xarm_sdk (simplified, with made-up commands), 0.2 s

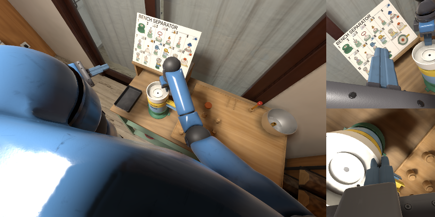R 500 205 242, 12 10 -99, 70 -72 1, 5. L 323 411 483, 92 -33 -21, -38 -63 -67, 0. Base. Camera 86 29 882, 40 20 -90, 45 -89 0
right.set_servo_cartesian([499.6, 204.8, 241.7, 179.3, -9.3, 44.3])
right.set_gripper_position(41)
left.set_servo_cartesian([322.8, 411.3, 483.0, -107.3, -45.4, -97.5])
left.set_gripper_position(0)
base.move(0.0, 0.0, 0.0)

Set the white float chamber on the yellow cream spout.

right.set_servo_cartesian([498.9, 206.7, 236.4, 179.6, -9.5, 44.3])
right.set_gripper_position(0)
left.set_servo_cartesian([322.7, 410.5, 483.3, -107.2, -45.3, -97.6])
left.set_gripper_position(2)
base.move(0.0, 0.1, 0.0)
